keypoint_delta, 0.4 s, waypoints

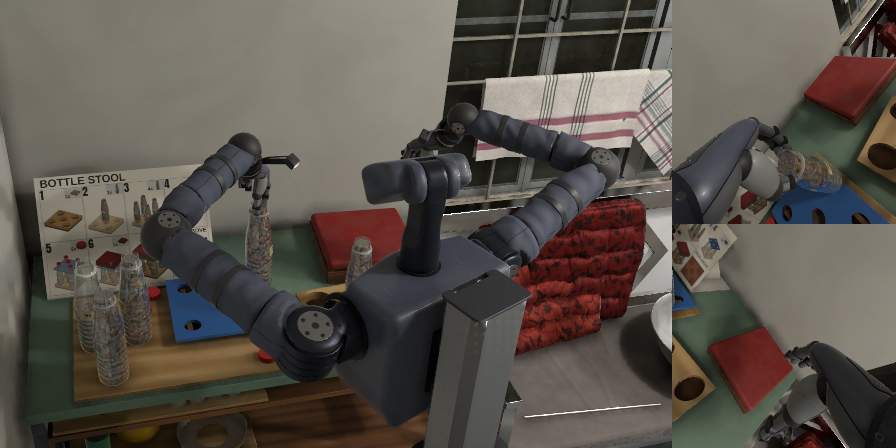R 251 940 1733, 0 100 0, -62 0 79, 96, tips 15 -12 123, 21 106 124, 4 106 125, -13 107 122, -28 104 102. L -130 968 1614, -1 100 0, -10 0 -100, 29, tips 15 -24 124, 23 -67 125, 6 -68 125, -10 -43 56, -22 -41 51. Base. Camera 1255, 3 53 85, 100 -5 0

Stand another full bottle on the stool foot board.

R500500500 L652500521497500515505500483t502477493i499513497m500510496r500500500l501500500 B500500500
